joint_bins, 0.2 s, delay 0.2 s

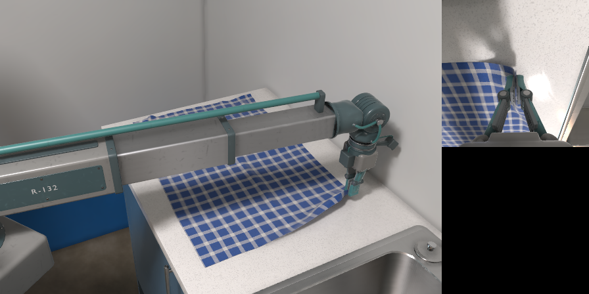R joints 44 91 213 213 0 -91 -7, 690 -613 957, 1 0 -100, -60 -80 0, 2. Torso joints 681. Base. Camera -268 -745 1726, 72 38 -58, 47 -88 1

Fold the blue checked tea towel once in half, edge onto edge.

127 130 128 128 128 126 129 0 128 128 128 128
